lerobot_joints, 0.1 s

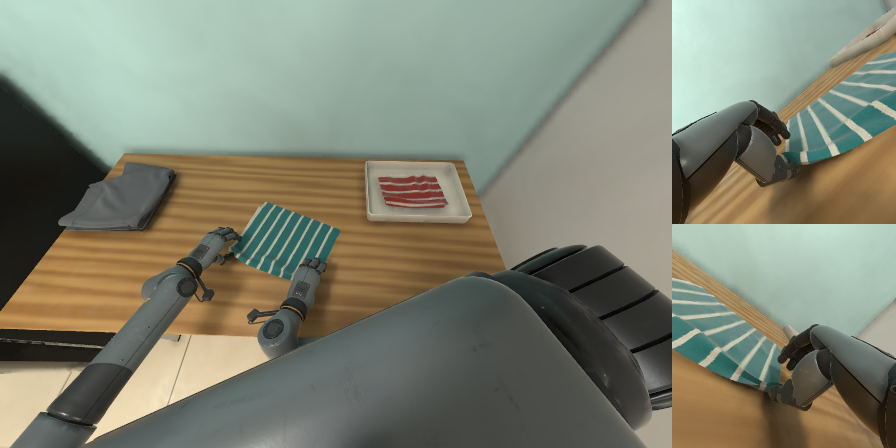R joints -5 8 -70 88 -64 -104 109, 353 -41 838, 37 -33 -87, 65 -58 49, 36, tips 17 20 123, 26 73 125, 6 72 124, -15 73 121. L joints 3 48 -36 103 69 -11 -31, 537 161 833, 37 -33 -87, -65 58 -49, 38, tips 17 -20 123, 26 -74 125, 6 -74 124, -15 -73 121. Torso joints 746. Base. Head -22 58. Camera 114 -26 1487, 49 -20 -85, -38 -93 0
{"right_j1.pos": -5.0, "right_j2.pos": 8.1, "right_j3.pos": -69.7, "right_j4.pos": 87.7, "right_j5.pos": -63.9, "right_j6.pos": -103.5, "right_j7.pos": 109.1, "right_grip.pos": 38, "right_thumb_x.pos": 16.9, "right_thumb_y.pos": 19.9, "right_thumb_z.pos": 123.3, "right_index_x.pos": 25.9, "right_index_y.pos": 73.3, "right_index_z.pos": 124.6, "right_middle_x.pos": 5.6, "right_middle_y.pos": 72.2, "right_middle_z.pos": 124.3, "right_ring_x.pos": -14.9, "right_ring_y.pos": 72.5, "right_ring_z.pos": 120.9, "left_j1.pos": 3.0, "left_j2.pos": 47.5, "left_j3.pos": -36.4, "left_j4.pos": 102.9, "left_j5.pos": 69.2, "left_j6.pos": -11.2, "left_j7.pos": -31.2, "left_grip.pos": 39, "left_thumb_x.pos": 17.1, "left_thumb_y.pos": -19.5, "left_thumb_z.pos": 123.4, "left_index_x.pos": 26.0, "left_index_y.pos": -73.8, "left_index_z.pos": 124.5, "left_middle_x.pos": 5.6, "left_middle_y.pos": -74.0, "left_middle_z.pos": 124.5, "left_ring_x.pos": -14.9, "left_ring_y.pos": -72.6, "left_ring_z.pos": 120.8, "t1.pos": 746.3, "forward.pos": 0.0, "left.pos": 0.0, "turn_left.pos": 0.0, "pan.pos": -22.1, "tilt.pos": 58.0}

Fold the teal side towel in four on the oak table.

{"right_j1.pos": -4.9, "right_j2.pos": 8.3, "right_j3.pos": -69.5, "right_j4.pos": 88.0, "right_j5.pos": -63.8, "right_j6.pos": -103.4, "right_j7.pos": 108.9, "right_grip.pos": 38, "right_thumb_x.pos": 17.0, "right_thumb_y.pos": 19.5, "right_thumb_z.pos": 123.4, "right_index_x.pos": 25.8, "right_index_y.pos": 73.3, "right_index_z.pos": 124.8, "right_middle_x.pos": 5.6, "right_middle_y.pos": 73.7, "right_middle_z.pos": 124.6, "right_ring_x.pos": -14.9, "right_ring_y.pos": 73.5, "right_ring_z.pos": 121.1, "left_j1.pos": 3.0, "left_j2.pos": 47.0, "left_j3.pos": -36.2, "left_j4.pos": 102.8, "left_j5.pos": 68.5, "left_j6.pos": -11.6, "left_j7.pos": -30.8, "left_grip.pos": 38, "left_thumb_x.pos": 17.1, "left_thumb_y.pos": -20.5, "left_thumb_z.pos": 123.4, "left_index_x.pos": 26.4, "left_index_y.pos": -73.2, "left_index_z.pos": 124.9, "left_middle_x.pos": 5.6, "left_middle_y.pos": -73.0, "left_middle_z.pos": 124.5, "left_ring_x.pos": -14.9, "left_ring_y.pos": -73.5, "left_ring_z.pos": 121.1, "t1.pos": 746.3, "forward.pos": 0.0, "left.pos": 0.0, "turn_left.pos": 0.0, "pan.pos": -22.0, "tilt.pos": 57.9}
